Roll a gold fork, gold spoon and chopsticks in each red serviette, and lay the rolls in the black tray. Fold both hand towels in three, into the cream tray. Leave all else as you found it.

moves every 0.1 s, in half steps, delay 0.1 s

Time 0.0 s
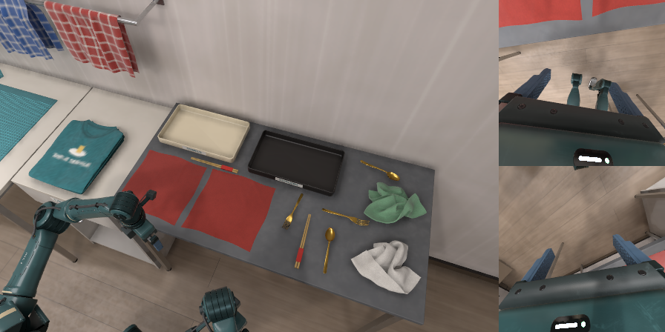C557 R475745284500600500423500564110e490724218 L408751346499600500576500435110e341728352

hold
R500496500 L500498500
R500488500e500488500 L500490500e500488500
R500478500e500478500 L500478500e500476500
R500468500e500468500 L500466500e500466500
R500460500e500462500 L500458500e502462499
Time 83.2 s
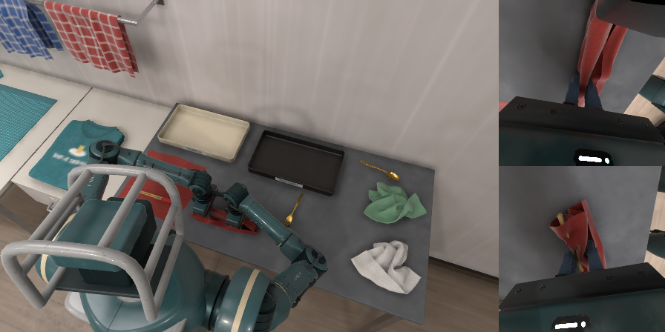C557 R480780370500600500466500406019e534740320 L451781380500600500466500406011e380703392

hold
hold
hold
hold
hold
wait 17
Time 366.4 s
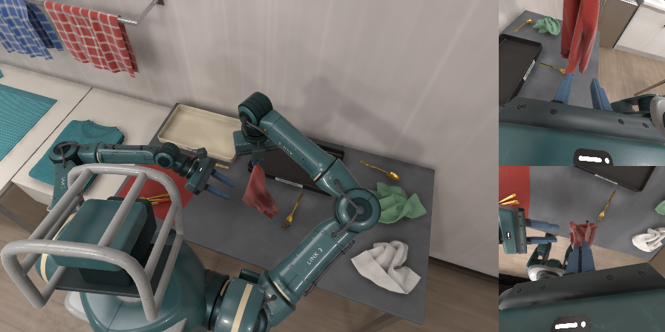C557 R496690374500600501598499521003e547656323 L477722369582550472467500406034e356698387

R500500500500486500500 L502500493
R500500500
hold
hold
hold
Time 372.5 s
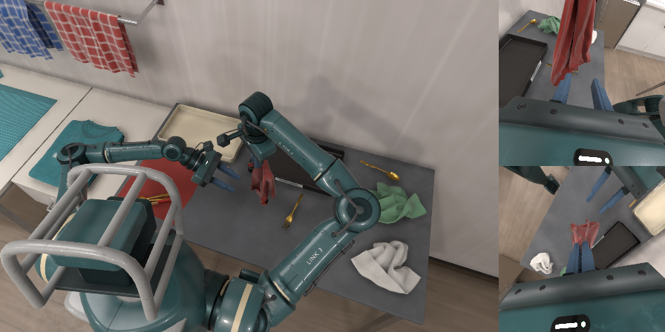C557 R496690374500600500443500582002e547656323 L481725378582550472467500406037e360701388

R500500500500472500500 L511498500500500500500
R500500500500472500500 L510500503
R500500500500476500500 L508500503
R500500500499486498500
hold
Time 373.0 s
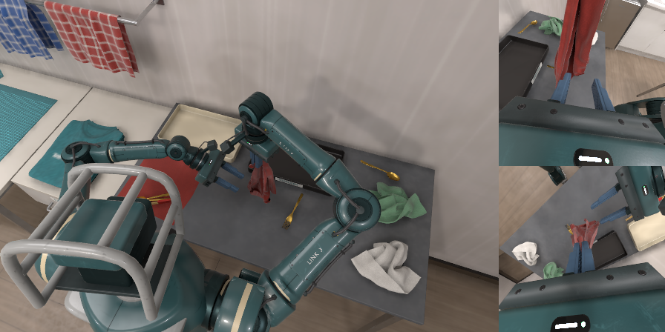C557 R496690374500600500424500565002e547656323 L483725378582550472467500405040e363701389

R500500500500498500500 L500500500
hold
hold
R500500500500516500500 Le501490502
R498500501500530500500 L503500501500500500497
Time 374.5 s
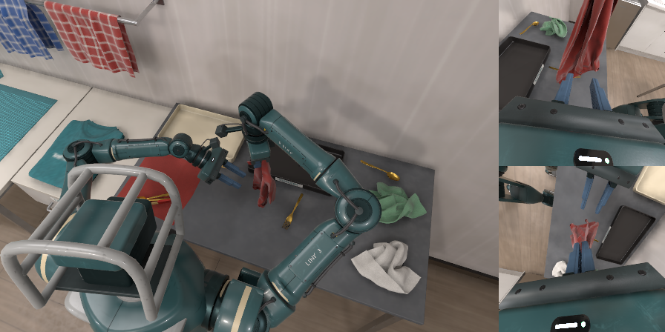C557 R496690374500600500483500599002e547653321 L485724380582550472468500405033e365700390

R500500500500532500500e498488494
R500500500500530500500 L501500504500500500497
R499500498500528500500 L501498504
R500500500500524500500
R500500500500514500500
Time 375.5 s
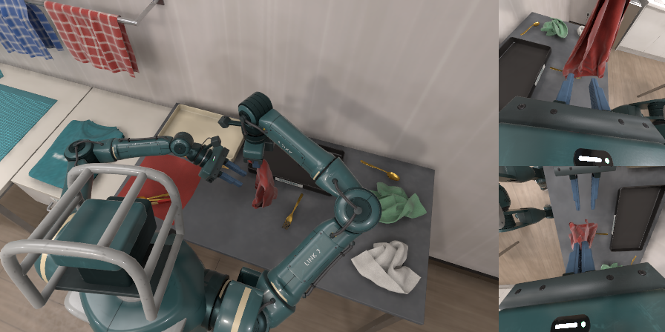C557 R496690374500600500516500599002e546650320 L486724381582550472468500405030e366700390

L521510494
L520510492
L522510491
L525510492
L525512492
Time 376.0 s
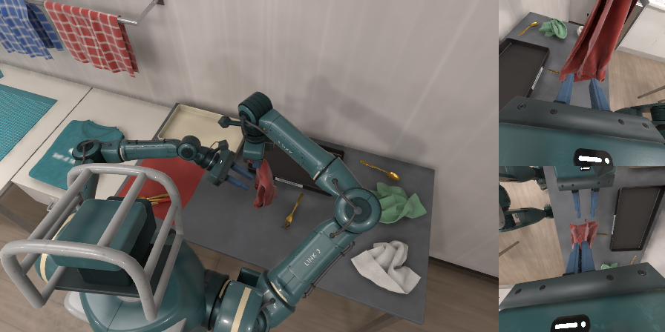C557 R496690374500600500516500599002e546650320 L491727379582550472467500405030e371701391

L524512490
L522510491
L521508494500500500497
L517508495
L513506495
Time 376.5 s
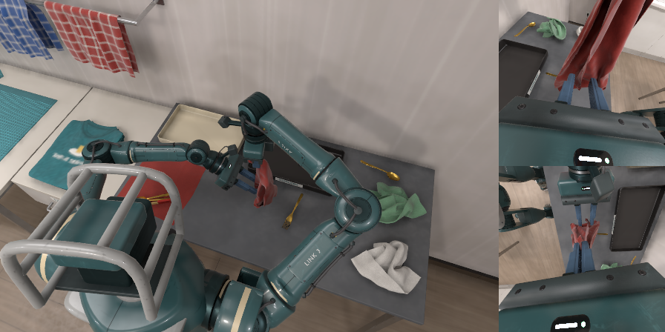C557 R496690374500600500516500599002e546650320 L498729377582550472467500406027e377703391

L506504498
L502502499
hold
hold
hold
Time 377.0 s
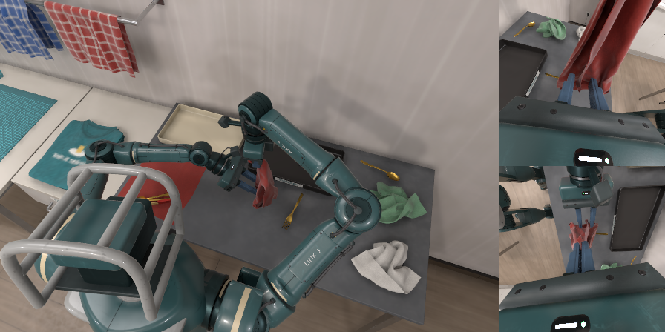C557 R496690374500600500516500599002e546650320 L499730377582550472467500405027e379703391

hold
L500500500500500500473
hold
hold
hold
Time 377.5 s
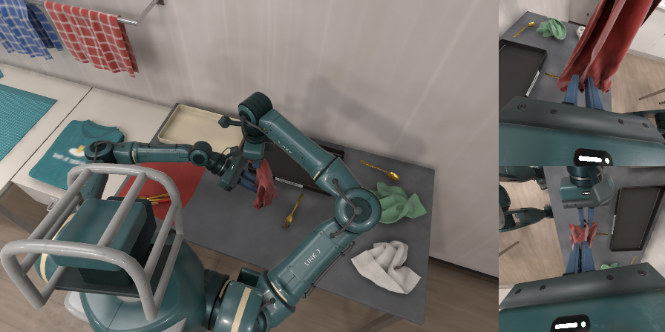C557 R496690374500600500516500599002e546650320 L499730377582550472467500405009e379703391

hold
hold
hold
hold
hold
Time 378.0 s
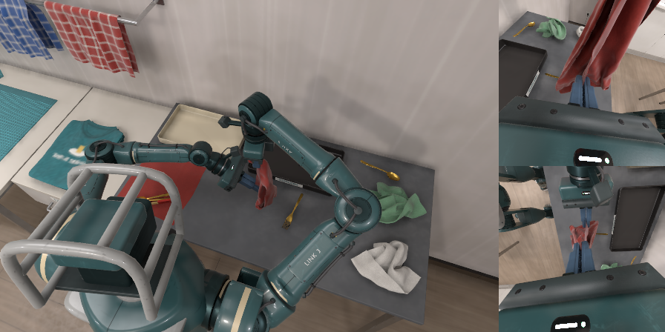C557 R496690374500600500516500599002e546650320 L499730377582550472467500405002e379703391

hold
hold
hold
hold
hold
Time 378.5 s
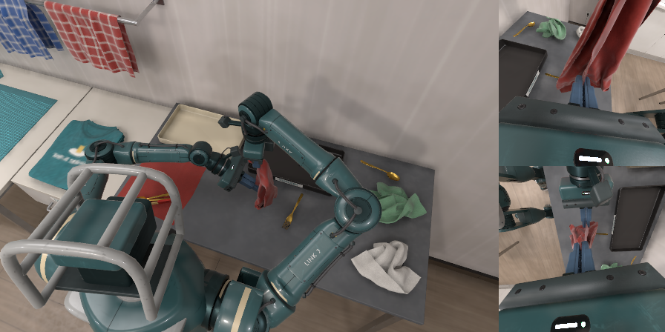C557 R496690374500600500516500599002e546650320 L499730377582550472467500405002e379703391

hold
hold
R501506502501504504500 L473494508503500507500
R501514502502508506500 L445490517506500515500e456462502
R501518504502508506500 L427488522507500519500
R501518504503508507500 L421488523507500523500
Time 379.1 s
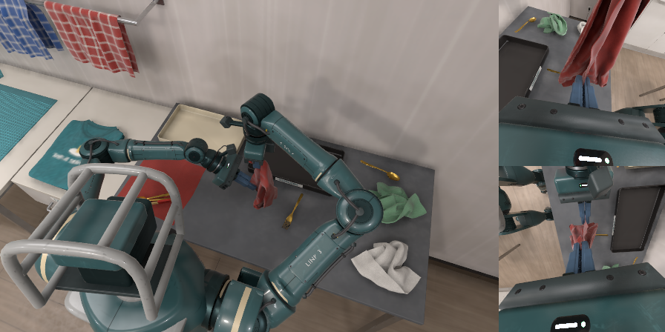C557 R496691374498600501518499598002e547651320 L493729379579555473468500405002e374699392

R501520504503508507500 L423486524508500525500
R501522504501506508500 L432484523510500524500
R501524504502506510500 L442480521510500526500
R501524502504506509500 L449476518508500527500e488450496
R501526502504506509500e513512490 L453470516509500529500
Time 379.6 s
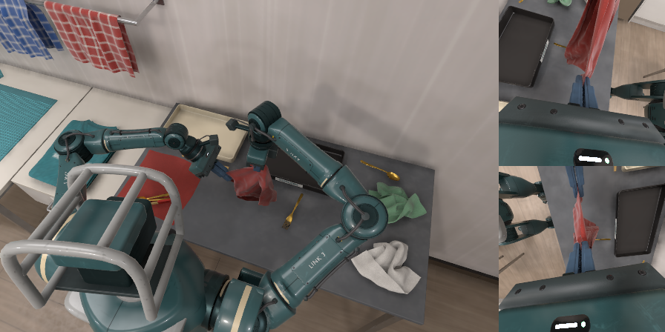C557 R496697376491600503525499597003e551656318 L474725385565573479468501405002e363689390

R500528504504506509500 L455466516510500531500
R500530504502506510500 L458464514511500532500
R499530503502504510500 L460466513511500532500
R501526502504504509500 L464468512509500529500
R501524502503504507500 L468470511508500527500
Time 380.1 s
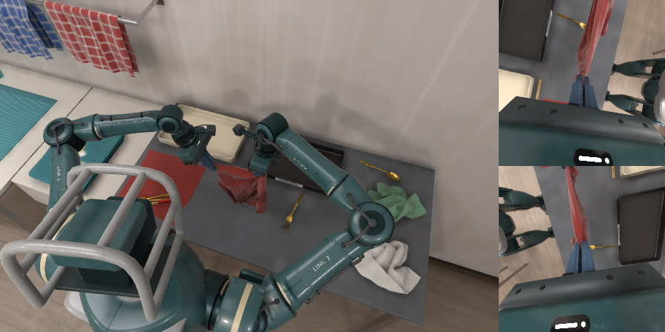C557 R495705376481598507530499596003e555660316 L462716389542590486468500405002e364675389

R503522501500504506500 L470474512509500522500
R506520500499504503500 L474480510507500519500
L481488507
R512506497499502496500
R512504497 L491498506
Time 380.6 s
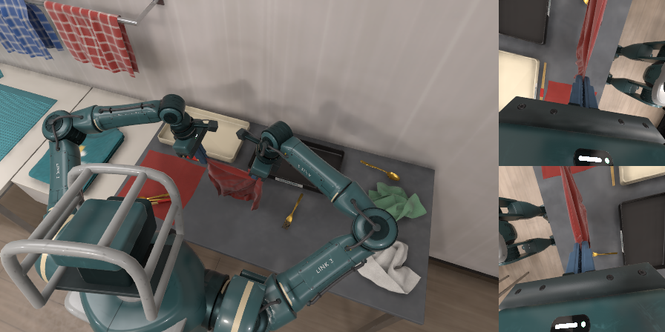C557 R494709377474596509532500595003e557664315 L456710390525596492467500406002e368667388

hold
hold
hold
hold
hold
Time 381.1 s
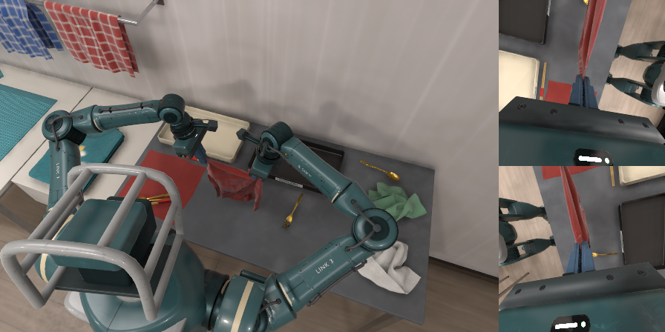C557 R494710377473596510532499595003e557664315 L456710390525596492467500406002e368667388

hold
hold
hold
hold
hold
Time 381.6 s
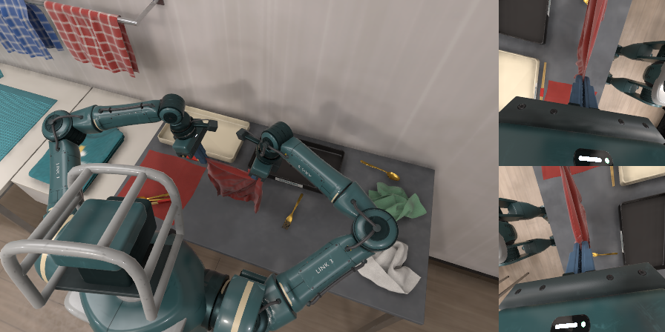C557 R494710377473596510532499595003e557664315 L456710390525596492467500406002e368667388

hold
hold
hold
hold
hold
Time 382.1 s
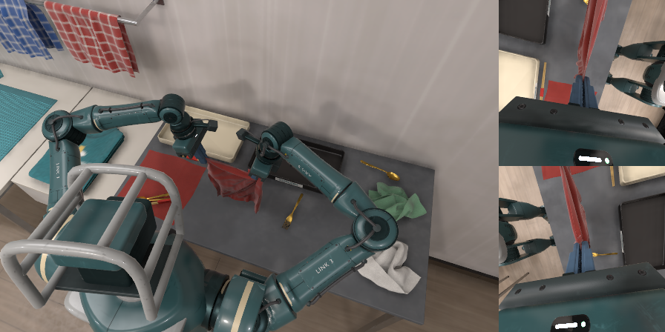C557 R494710377473596510532499595003e557664315 L456710390525596492467500406002e368667388

hold
hold
hold
hold
hold
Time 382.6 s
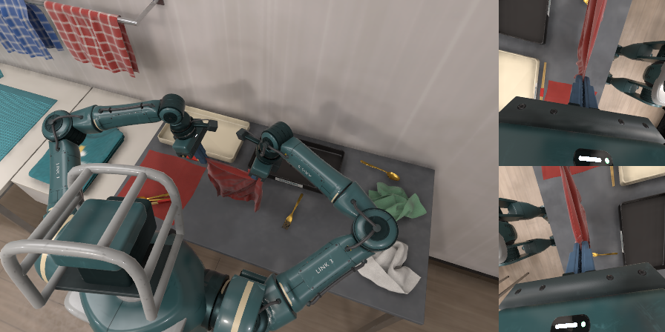C557 R494710377473596510532499595003e557664315 L456710390525596492467500406002e368667388

hold
hold
hold
hold
hold
hold
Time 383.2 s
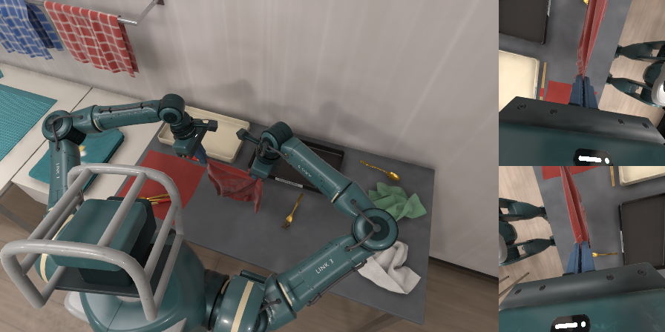C557 R494710377473596510532499595003e557664315 L456710390525596492467500406002e368667388

hold
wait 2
R508498536 L495494541
R501492575 L498488576
R497492591 L496488589
R498492587 L498490587e523498504
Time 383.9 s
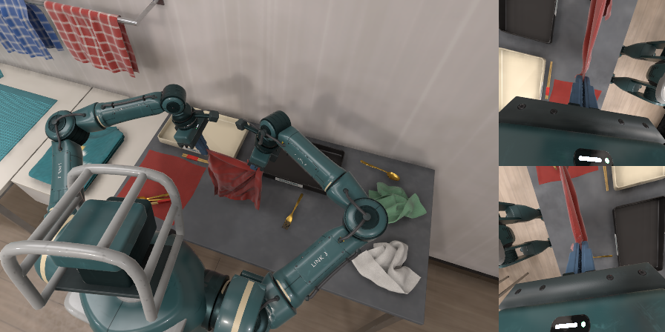C557 R493708387474596509532500595003e553664321 L456708400525596491467500405002e370668389

R500496571 L502494570e522496502
R504500554 L503498557
R506504547 L502504549
R504506543e472498526 L500508545
R505508539 L502510542
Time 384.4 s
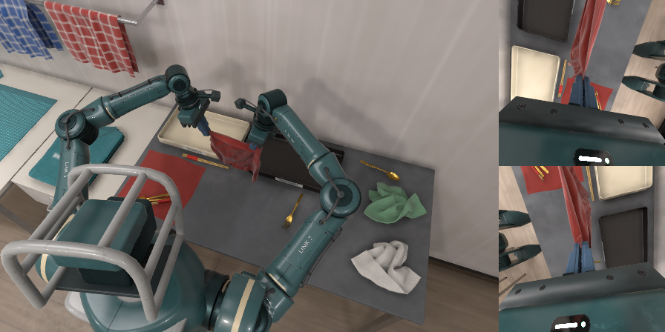C557 R492708405475596508532500595003e541664334 L457708418525597491467500405002e377669390

R505510535 L500510539
R505514530 L500512532
R505512524 L500514528
R507514517 L500516522
R506516509 L499516513
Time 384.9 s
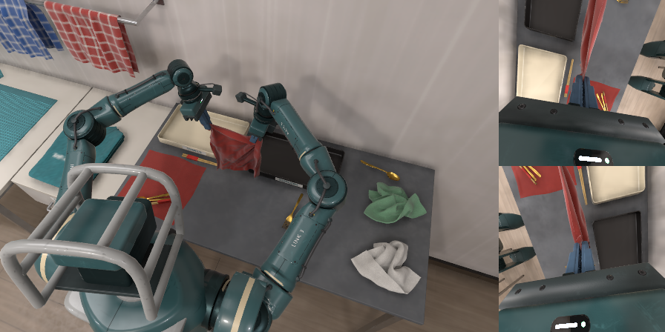C557 R492711413475596509532500595003e536666339 L457710425525597491467500405002e380670391

R503518501501500497500 L498518505502500499500
R502522495 L497522499
R500528489503502497500 L495528493504500499500
R499532486505502496500 L494534490506498498500
R497534482507502495500 L492536484507498497500
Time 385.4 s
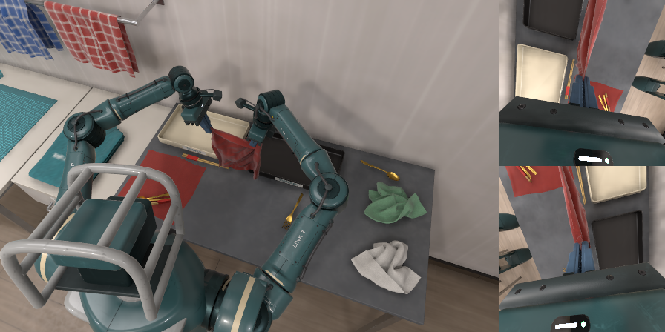C557 R492717412476596511533497594003e537668338 L457716424525597493467502405002e378673391

R496536480505502496500 L491538482507498497500
R496536478505500496500 L490538480507498497500e469508497
R495538476506500498500 L490538480506500498500
R496538474506502498500 L491536478506500498500
R496538474505502496500 L490538476506498498500
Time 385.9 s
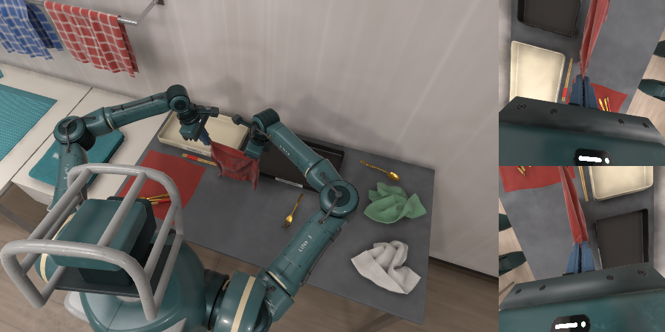C557 R490726406478596517533491594003e543671334 L454726419527596500468508406002e370676391

R493538472505500496500 L490538474506498498500
R492538469503500497500 L486540471506500498500
R491540465503502497500e514502486 L487542466506500498500
R489542461504502499500e514502486 L486542465
R491540461506500498500 L485542463504500499500
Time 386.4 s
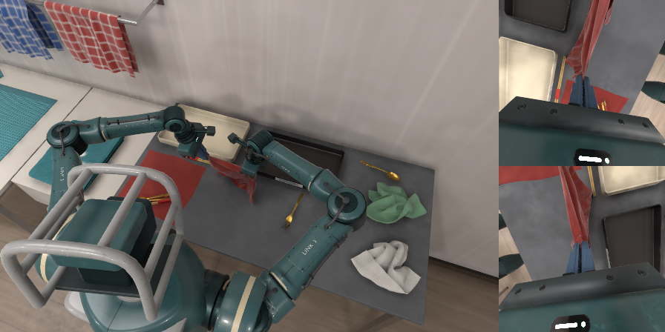C557 R487737398480596522534486593003e548673331 L452736411529596505469514406002e364680390

R490540459503500497500 L485542463506500498500
R490542459503502497500 L485540461506500498500
R488542459503502497500 L484542459503498497500e476512492
R488540459503500497500 L485540461503498497500e480508493
R488538459503500497500 L485538461504500499500
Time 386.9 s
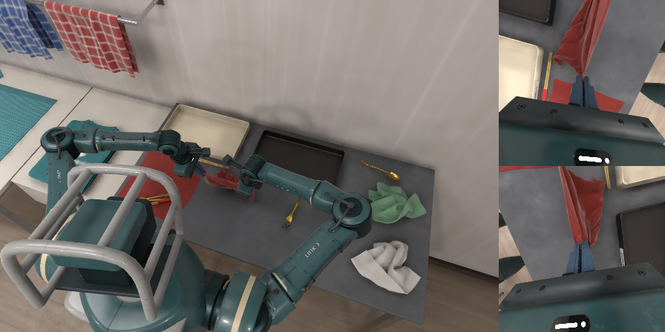C557 R483747387481595526534482592003e551675328 L448747400530595509471518406002e358684388

R491538461 L485538461504500499500
R492536462501502497500 L485536463
R490536463503502497500 L486536465502500499500
R489536461e503510501 L487536462
R490534463501500497500e498512505 L487536462502500499500
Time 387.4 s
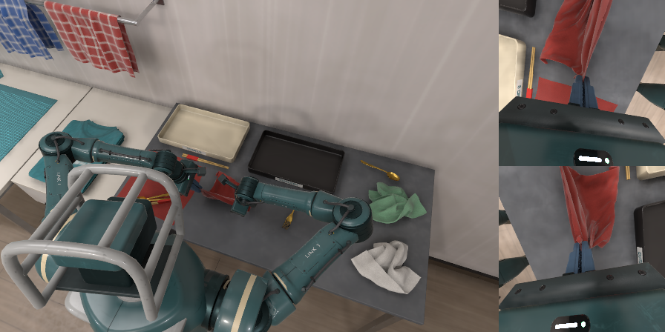C557 R480757377482594529535478591003e552679327 L444756390531594512471521407002e354688387

R489536461501500497500e500518504 L485538461504500499500
R488536459e498522505 L485538461503500501500
R488536459502500499500e499528503 L486538458503500501500
R491534461e499524503 L487534460503500501500
R491534461501502497500 L487534460
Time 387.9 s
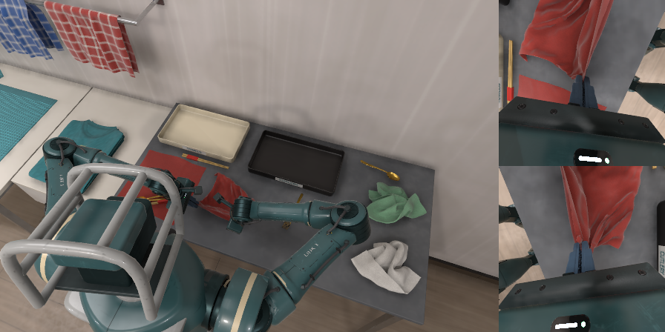C557 R476766367482594530534477591003e552684328 L441766380530594515471524407002e353693386

R490532463 L487534460501500502500
R490532463501500497500 L485534463503500501500
R491530465 L486532465503500501500
R491528467501502497500 L489530466
R493526471501502497500 L489526468501500502500
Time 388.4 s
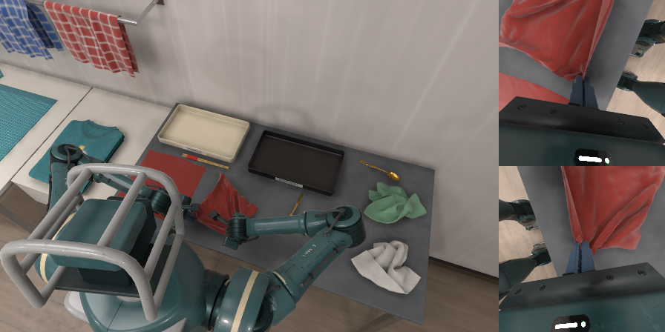C557 R473774357483593532535476591003e551692329 L438775370529594517471525408002e354700386

R493524472 L489524472
R496520478501500497500 L492520473501500502500
R495516483 L493516477
R498510490 L495510487500500500500
hold
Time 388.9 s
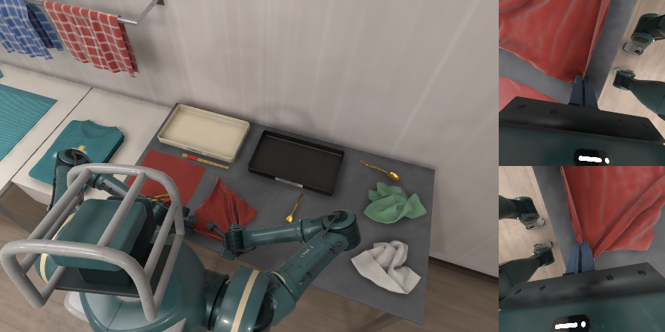C557 R471779351484593533535474590003e550699330 L436780364528594518471526408002e355705385

R503504497
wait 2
R506504498499500498514
R506504500499500498513
R508504499
R506504498500500500508
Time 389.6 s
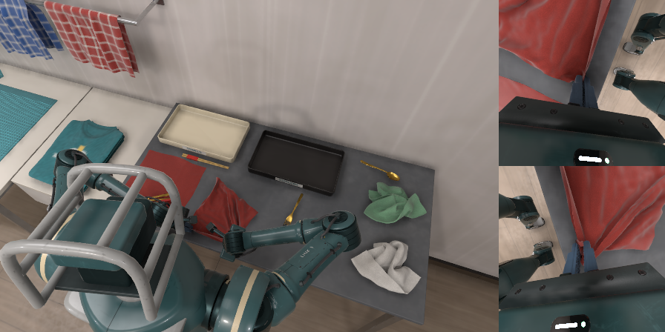C557 R472779351484593533534474590012e550700329 L435780364527594518471526408002e355706385

R509504494
R510504492497500499506e504492499
R516500492
R523494493
R529484497 L502500499
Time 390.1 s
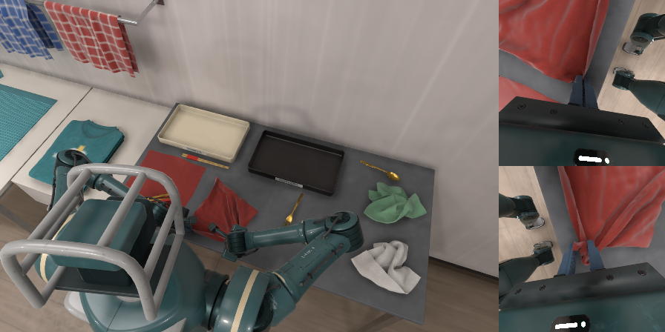C557 R473779350484593533534474590022e552698328 L435780364528594518471526408002e355706385

R527476498
R524474501
R520476503500502500503
R515478505497504499500
R509480507494506500503
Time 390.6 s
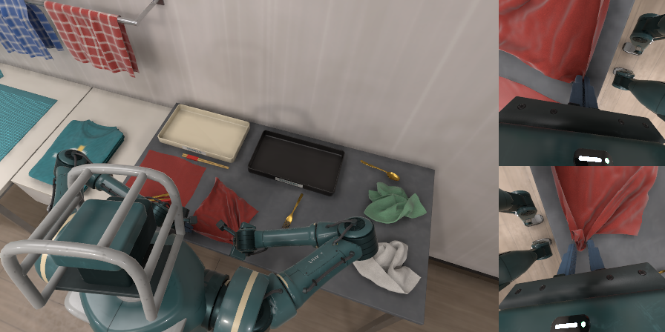C557 R480773350484593533535474590023e557692321 L435780364528594518471526408002e355706385

R506482509489512500500
R506482509484518498500e489472515 Le500500500
R506482509480524497500e485474521
R506482509480528497500e483474522
R506484509479528495503e485480521
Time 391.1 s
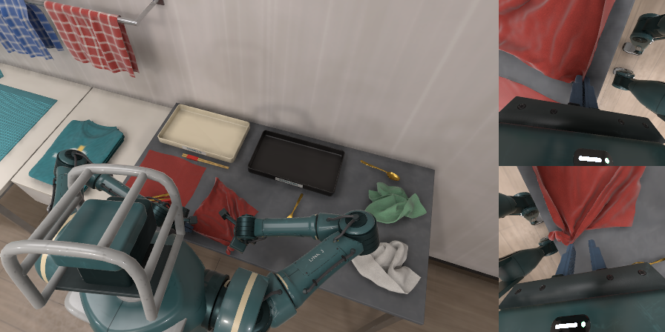C557 R482767352490597521549486586026e555684324 L435780364528594518471526408002e355706385

R503484507479530495500e481484523
R503486507479530495500
R503486507481528495500 L500500500
R504490505485524495500
R503492503490520495500
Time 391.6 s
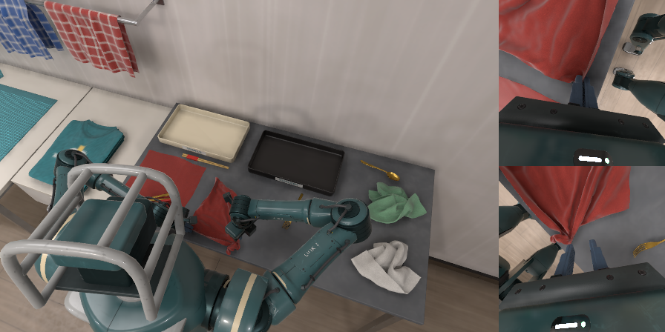C557 R483763354498600504570498571029e551681329 L435780364528594518471526408002e355706385

R501496502494512496500
hold
hold
hold
R514512531500514500500
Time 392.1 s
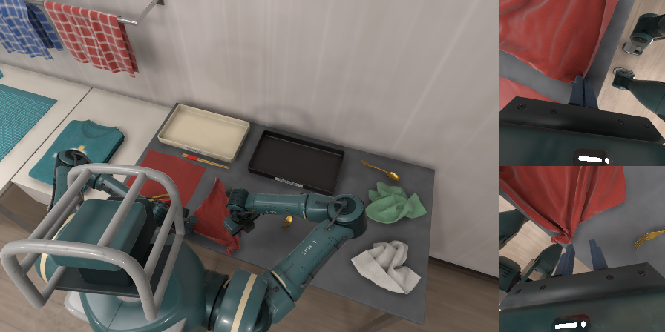C557 R484763355501600500575499566029e550681331 L435780364528594518471526408002e355706385

R530526566500530500500
R537534584500534500500
R539534588501532502500
R536530580503532501500
R531526567502528499500e483516517
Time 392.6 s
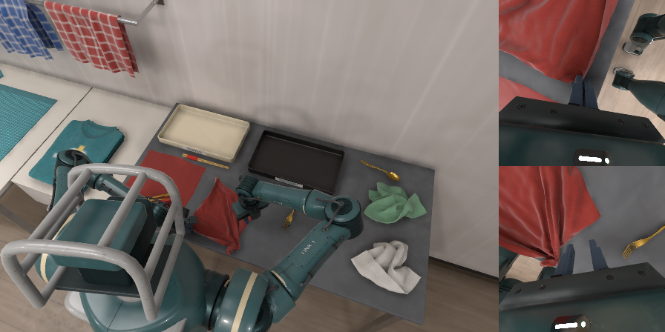C557 R491769371500600500589500546029e549686332 L435780364528594518471526408002e355706385

R517514538502516499500e489504511
R504504511
hold
R500500500500500500500
hold
